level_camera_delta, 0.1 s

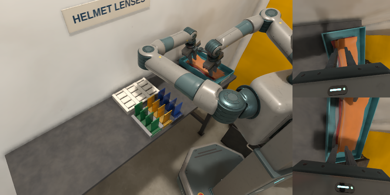R 452 777 891, 32 91 26, 71 -41 57, 28. L 343 779 1024, 32 91 26, 71 -41 57, 28. Base. Camera 829, 1 76 65, 100 -1 0

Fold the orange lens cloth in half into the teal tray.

R497481497498500502500 L497481497498500503500 B500500500
